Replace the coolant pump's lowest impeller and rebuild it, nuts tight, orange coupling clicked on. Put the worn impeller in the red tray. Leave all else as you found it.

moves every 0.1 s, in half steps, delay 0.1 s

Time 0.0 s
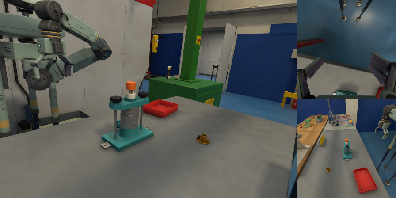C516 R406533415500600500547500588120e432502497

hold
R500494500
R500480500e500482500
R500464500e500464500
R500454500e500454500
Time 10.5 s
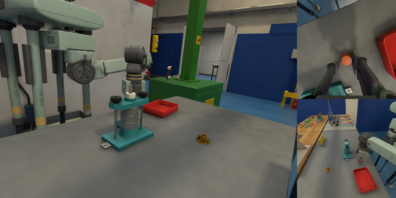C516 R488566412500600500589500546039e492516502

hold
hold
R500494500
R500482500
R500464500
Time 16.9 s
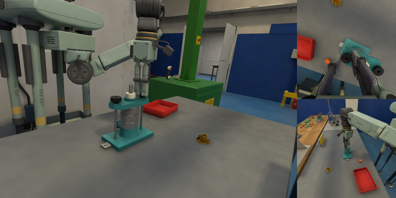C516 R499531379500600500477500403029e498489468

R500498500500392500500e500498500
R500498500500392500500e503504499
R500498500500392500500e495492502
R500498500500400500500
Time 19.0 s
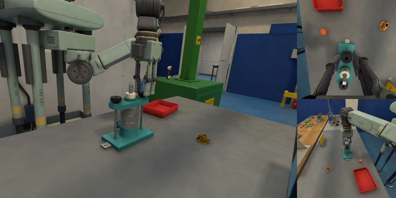C516 R499531380500600500567500426036e499491467

R500502500500616500500
R500502500501616498500e515532488
R500500500501612498500e506516494
R500498500500612500500e498496499
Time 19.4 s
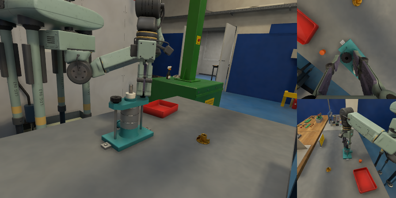C516 R498531379500600500488500401036e503498465

R500498500500612500500e500498500
R500500500500614500500e497494501
R500502500500614500500
R500500500501612498500e501502498
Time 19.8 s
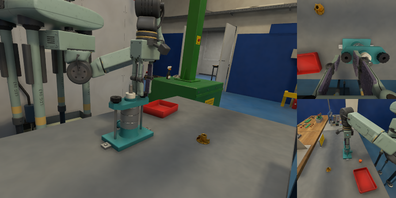C516 R499531379500600500419500441036e503498465

R500500500500616500500e497494501
R500500500500614500500e497494501
R500500500500614500500e497494501
R500500500500614500500e503504499
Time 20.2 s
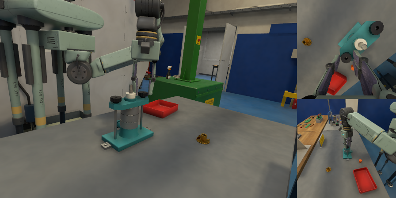C516 R498531379500600500401500510036e502498465

R499500502500612500500e501502496
R500500500500614500500e503506499
R500500500501612498500e497496501
R500500500500614500500e497496501
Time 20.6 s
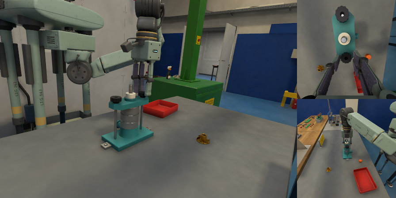C516 R498531380500600500441500581036e503498465

R500500500500614500500e500498500
R500500500500616500500e503504499
R500500500500614500500e503504499
R500500500500616500500e497496501
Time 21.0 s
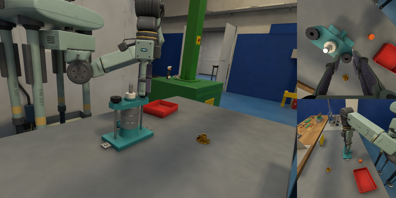C516 R498531379500600500520500598036e503498465

R500500500500590500500e497494501
R500500500500546500500
hold
hold
